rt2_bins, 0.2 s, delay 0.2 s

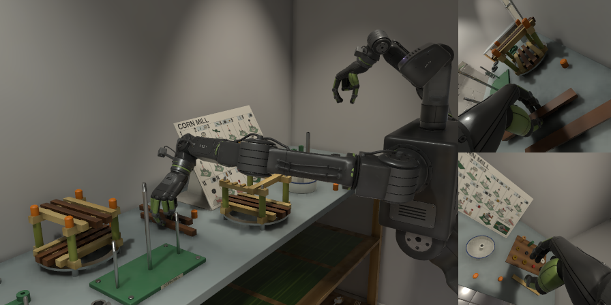R 383 -293 304, -1 0 -100, 99 -10 -1, 33, tips 15 23 125, 24 70 125, 6 70 125, -10 41 66, -21 39 59. L 633 371 24, -1 1 -100, 0 -100 -1, 13, tips 15 -33 125, 24 -61 126, 6 -62 125, -10 -40 60, -21 -39 54. Base. Camera -255 1211 545, 59 -76 -26, -79 -61 -2

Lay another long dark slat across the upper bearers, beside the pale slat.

0 128 128 128 128 128 128 168 128 128 128 128 128 128 128 128 128 128 128 128 128 128 128 119 117 166 119 129 97 255 128 128 128 128 128 128 128 128 128 128 128 128 128 128 128 128 128 128
